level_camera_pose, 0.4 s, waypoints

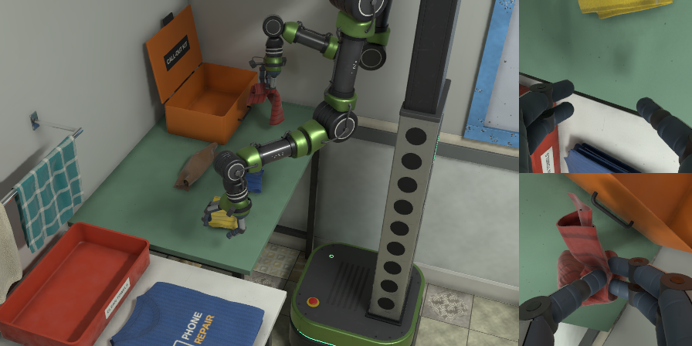R 36 1196 2104, -17 93 33, -29 -37 88, 0, tips 0 -7 143, 12 10 145, -12 9 145. L -107 1308 1460, -43 89 16, 84 46 -30, 59, tips 0 38 145, 12 -37 147, -12 -38 147. Base. Camera 1401, 1 60 80, 100 -1 0
R509799776483593533471463588000t500500500i500500500m500500500 L473827615457589516584546470059t500500500i500500500m500500500 B500500500

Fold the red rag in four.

R515800783473587541453451573000t500508497i500492497m500492497 Lm500499500
